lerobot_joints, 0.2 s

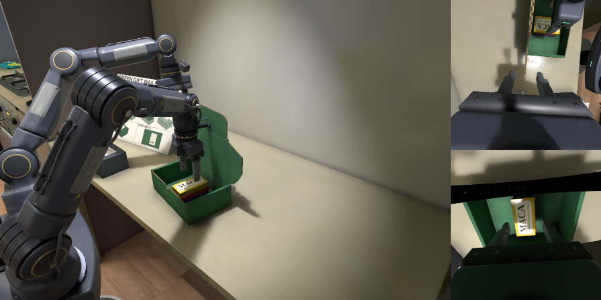R joints -18 37 7 84 -24 69 33, 495 -68 98, 0 0 -100, 3 -100 0, 70. L joints -4 40 24 52 -20 92 -66, 566 107 232, 0 -26 -97, -100 -2 1, 46. Torso joints 404. Base. Camera 129 -807 599, 50 73 -46, 82 -57 -2
{"right_j1.pos": -18.0, "right_j2.pos": 36.5, "right_j3.pos": 7.1, "right_j4.pos": 84.5, "right_j5.pos": -24.0, "right_j6.pos": 69.1, "right_j7.pos": 32.7, "right_grip.pos": 63, "left_j1.pos": -4.1, "left_j2.pos": 39.6, "left_j3.pos": 24.0, "left_j4.pos": 52.3, "left_j5.pos": -19.9, "left_j6.pos": 92.5, "left_j7.pos": -65.9, "left_grip.pos": 41, "t1.pos": 403.6, "forward.pos": 0.0, "left.pos": 0.0, "turn_left.pos": 0.0}

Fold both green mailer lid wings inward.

{"right_j1.pos": -15.9, "right_j2.pos": 32.9, "right_j3.pos": 9.1, "right_j4.pos": 81.8, "right_j5.pos": -23.9, "right_j6.pos": 75.2, "right_j7.pos": 22.2, "right_grip.pos": 61, "left_j1.pos": -4.1, "left_j2.pos": 39.6, "left_j3.pos": 23.9, "left_j4.pos": 52.3, "left_j5.pos": -19.9, "left_j6.pos": 92.5, "left_j7.pos": -65.9, "left_grip.pos": 41, "t1.pos": 403.5, "forward.pos": 0.0, "left.pos": 0.0, "turn_left.pos": 0.0}
